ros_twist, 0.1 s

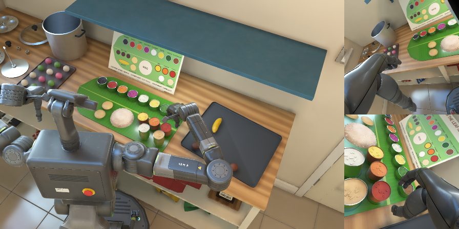R 359 -368 92, 2 1 -100, 89 45 2, 52, tips 15 13 125, 23 80 126, 6 80 126, -10 40 66, -22 39 60. L 223 157 325, 0 0 -100, -100 0 0, 96, tips 15 12 123, 21 -106 124, 4 -106 125, -13 -107 122, -28 -104 102. Base. Camera -517 -369 1307, 60 1 -80, 5 -100 3

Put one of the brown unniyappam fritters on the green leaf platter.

right_twist: {linear: {x: -0.147, y: -0.185, z: -0.012}, angular: {x: -0.03, y: -0.02, z: 0.19}}
right_gripper: {position: 0.052}
right_thumb: {thumb_x: 0.000, thumb_y: 0.000, thumb_z: 0.000}
right_index: {index_x: 0.000, index_y: 0.000, index_z: 0.000}
right_middle: {middle_x: 0.000, middle_y: 0.000, middle_z: 0.000}
right_ring: {ring_x: 0.000, ring_y: 0.000, ring_z: 0.000}
right_little: {little_x: 0.000, little_y: 0.000, little_z: 0.000}
left_twist: {linear: {x: 0.000, y: 0.000, z: 0.000}, angular: {x: 0.00, y: 0.00, z: 0.00}}
left_gripper: {position: 0.096}
left_thumb: {thumb_x: 0.000, thumb_y: 0.000, thumb_z: 0.000}
left_index: {index_x: 0.000, index_y: 0.000, index_z: 0.000}
left_middle: {middle_x: 0.000, middle_y: 0.000, middle_z: 0.000}
left_ring: {ring_x: 0.000, ring_y: 0.000, ring_z: 0.000}
left_little: {little_x: 0.000, little_y: 0.000, little_z: 0.000}
cmd_vel: {linear: {x: 0.000, y: 0.000}, angular: {z: 0.00}}
